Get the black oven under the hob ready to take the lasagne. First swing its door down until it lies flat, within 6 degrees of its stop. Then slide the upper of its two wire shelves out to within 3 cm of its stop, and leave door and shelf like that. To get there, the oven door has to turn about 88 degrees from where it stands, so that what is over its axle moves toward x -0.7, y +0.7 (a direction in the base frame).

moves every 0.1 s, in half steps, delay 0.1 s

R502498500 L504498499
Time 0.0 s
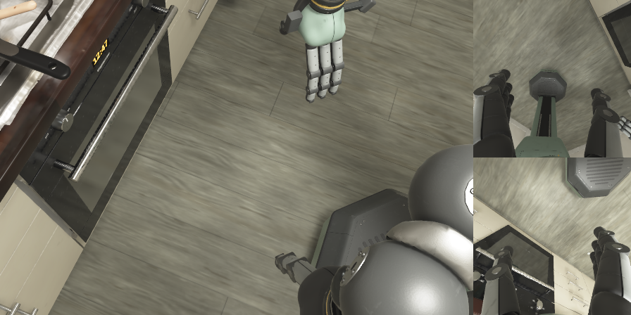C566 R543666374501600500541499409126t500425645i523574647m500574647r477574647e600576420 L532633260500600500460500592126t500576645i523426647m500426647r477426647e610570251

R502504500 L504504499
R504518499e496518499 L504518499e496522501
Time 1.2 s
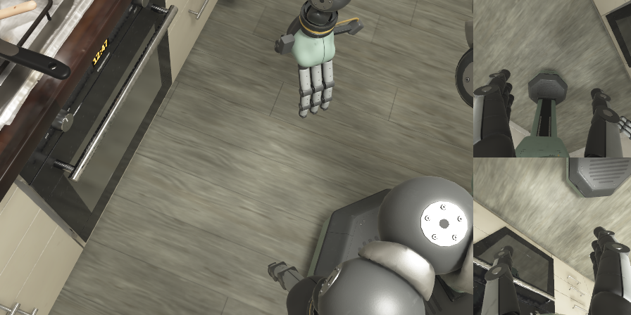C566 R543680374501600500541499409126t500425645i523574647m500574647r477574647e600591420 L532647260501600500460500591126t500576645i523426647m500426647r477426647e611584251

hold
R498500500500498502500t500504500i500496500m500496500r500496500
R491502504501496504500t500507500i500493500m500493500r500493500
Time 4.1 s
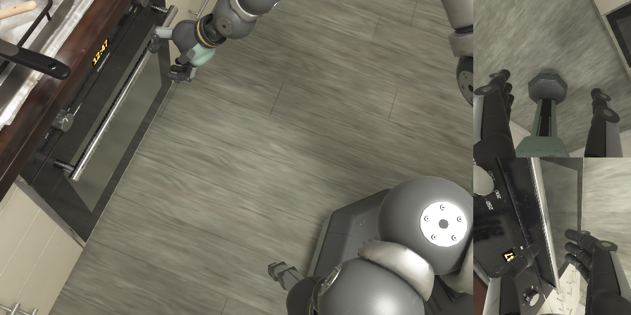C566 R476705398441579518572561468042t500469645i523529646m500529646r477529646e573605417 L532647260501600500460500591126t500576645i523426647m500426647r477426647e611584251

R475506509510492508500
R483504505507496505500
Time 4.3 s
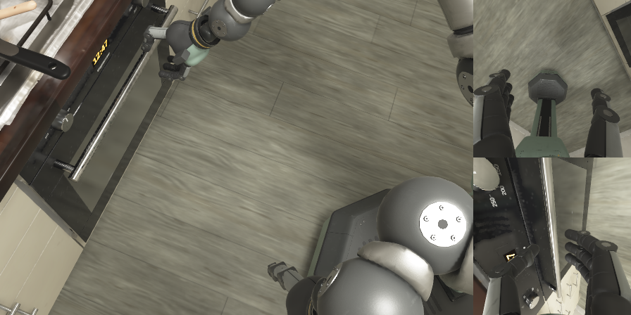C566 R473706399438576519571564473042t500469645i523529646m500529646r477529646e572607416 L532647260501600500460500591126t500576645i523426647m500426647r477426647e611584251

R491500504503498504500
R498498500
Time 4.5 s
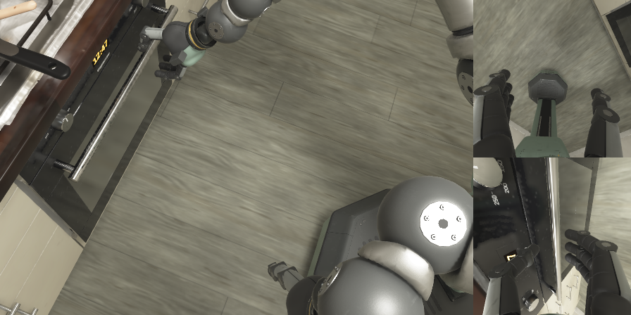C566 R471706400437575519571566474042t500469645i523529646m500529646r477529646e571607416 L532647260501600500460500591126t500576645i523426647m500426647r477426647e611584251

hold
hold
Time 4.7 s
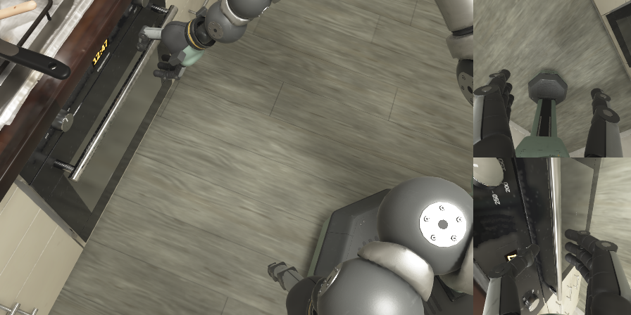C566 R471706400437575519571566474042t500469645i523529646m500529646r477529646e571607416 L532647260501600500460500591126t500576645i523426647m500426647r477426647e611584251

hold
R502498500
R500502500
R492514501
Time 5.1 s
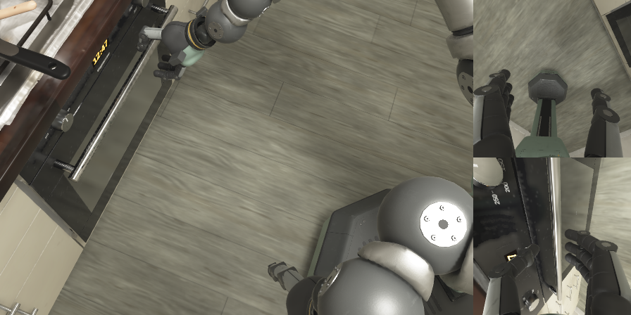C566 R471706400437575519571566474042t500469645i523529646m500529646r477529646e570608416 L532647260501600500460500591126t500576645i523426647m500426647r477426647e611584251

R484528503t500502500i500498500m500498500r500498500
R474544505t500505500i500495500m500495500r500495500
